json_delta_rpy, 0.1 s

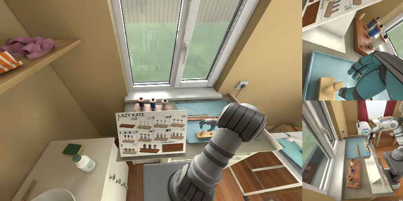R 353 -232 109, 0 0 -100, 60 80 0, 30, tips 13 18 105, 17 60 105, 3 60 105. Base. Camera 21 153 716, 72 -5 -69, -6 -100 0

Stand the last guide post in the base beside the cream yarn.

{"arm": {"position": {"x": 0.4, "y": 0.7, "z": -6.2}}}
